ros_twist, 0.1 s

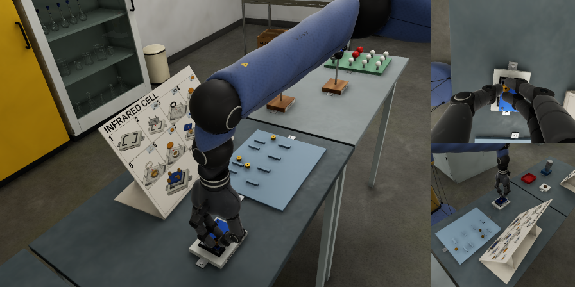R 799 290 56, 6 0 -100, 100 -5 6, 0, tips 0 -11 176, 15 11 178, -15 8 177. Camera 491 718 684, 46 -69 -57, -86 -49 -10

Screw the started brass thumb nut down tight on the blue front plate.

twist: {linear: {x: 0.000, y: 0.000, z: 0.000}, angular: {x: 0.00, y: 0.00, z: 0.00}}
gripper: {position: 0.000}
thumb: {thumb_x: 0.000, thumb_y: 0.000, thumb_z: 0.000}
index: {index_x: 0.000, index_y: -0.011, index_z: -0.001}
middle: {middle_x: 0.000, middle_y: 0.000, middle_z: 0.000}
